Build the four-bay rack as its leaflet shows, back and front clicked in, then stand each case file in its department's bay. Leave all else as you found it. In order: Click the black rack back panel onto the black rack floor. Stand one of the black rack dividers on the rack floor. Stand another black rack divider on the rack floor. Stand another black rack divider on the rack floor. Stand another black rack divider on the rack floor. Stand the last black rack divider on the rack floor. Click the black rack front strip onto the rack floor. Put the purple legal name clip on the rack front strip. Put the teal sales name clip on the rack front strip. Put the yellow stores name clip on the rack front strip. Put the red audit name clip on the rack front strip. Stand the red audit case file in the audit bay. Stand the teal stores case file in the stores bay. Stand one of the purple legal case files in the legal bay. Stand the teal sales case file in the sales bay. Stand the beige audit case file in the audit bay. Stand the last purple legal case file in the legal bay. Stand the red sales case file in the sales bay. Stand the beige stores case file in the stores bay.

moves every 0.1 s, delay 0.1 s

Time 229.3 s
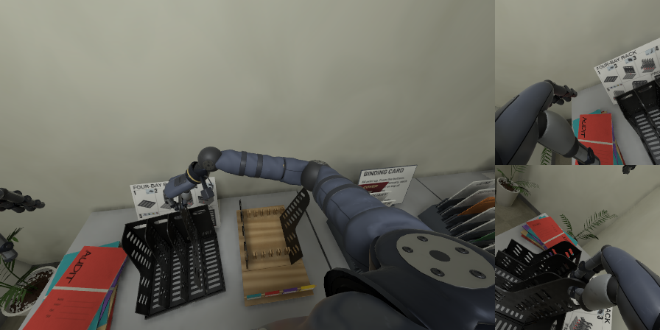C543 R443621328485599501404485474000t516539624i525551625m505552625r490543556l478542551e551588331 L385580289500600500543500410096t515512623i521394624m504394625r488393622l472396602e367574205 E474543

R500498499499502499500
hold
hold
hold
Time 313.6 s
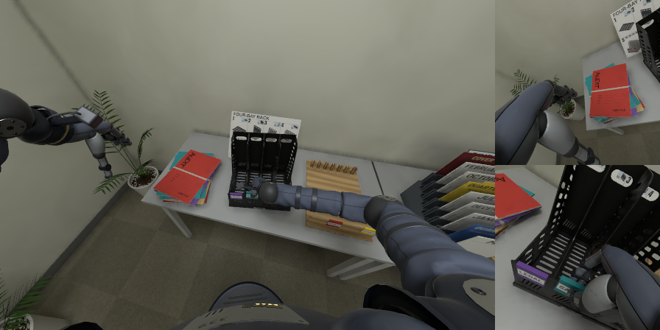C549 R507665351475597503509499600003t515536624i524554625m507554626r490542556l478542551e590601295 L414578326500600500509500400096t515512623i521394624m504394625r488393622l472396602e368572253 E494549

R500509501
R500510499
R500510499
R500511499
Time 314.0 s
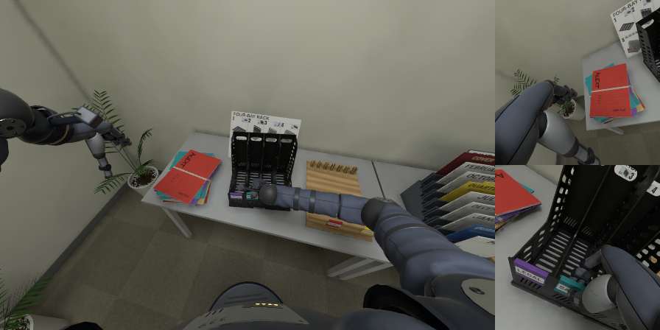C549 R507670351475597503509499600003t515536624i524554625m507554626r490542556l478542551e589602294 L414578326500600500509500400096t515512623i521394624m504394625r488393622l472396602e368572253 E494549

R500511499
R500507499
Rt500512496i499494498m499494497
R501503499499500499500
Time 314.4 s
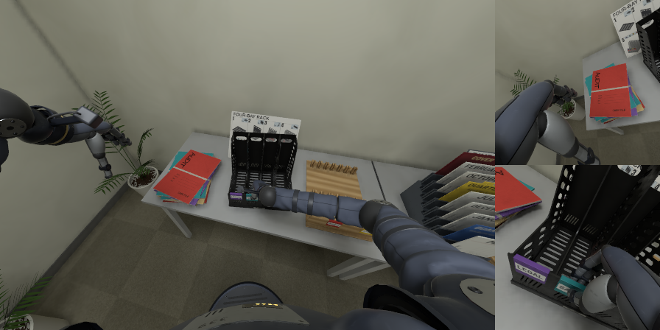C549 R507672352475597503509499600003t515536623i524554625m507554625r490542556l478542551e588604294 L414578326500600500509500400096t515512623i521394624m504394625r488393622l472396602e368572253 E494549

hold
hold
R500500500500500500500
hold
hold
